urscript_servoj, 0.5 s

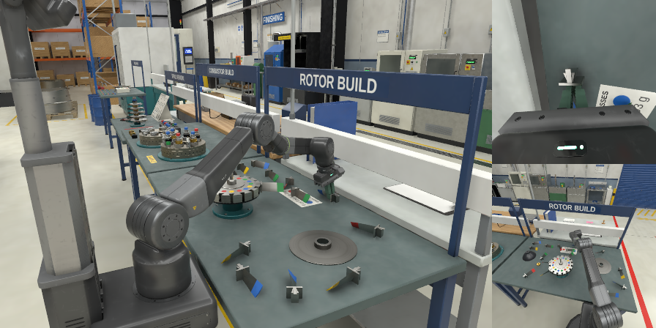R joints -28 74 29 -5 63 -70, 802 298 20, 25 4 -97, -95 -16 -25, 5. Torso joints 472. Base. Camera -38 -854 593, 36 89 -29, 92 -38 -3
servoj([-0.4848, 1.2842, 0.5131, -0.0881, 1.1024, -1.2210])
rq_move(243)
set_torso([0.472])
set_base([0.000, 0.000, 0.0000])

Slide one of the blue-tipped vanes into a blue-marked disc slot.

servoj([-0.5100, 1.2355, 0.5250, -0.1132, 1.1512, -1.1132])
rq_move(254)
set_base([0.000, 0.000, -0.0001])
